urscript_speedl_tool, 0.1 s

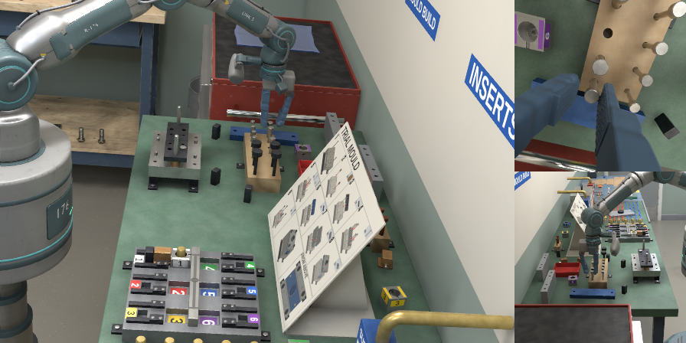R 120 881 1892, 0 100 0, -100 0 -4, 25. Base. Camera 967, 5 48 88, 99 -11 0

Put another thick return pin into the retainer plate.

speedl(in_tool([0.002, -0.004, 0.014, 0.00, 0.00, 0.00]), a=5)
rq_move(185)
set_base([0.000, 0.000, 0.00])
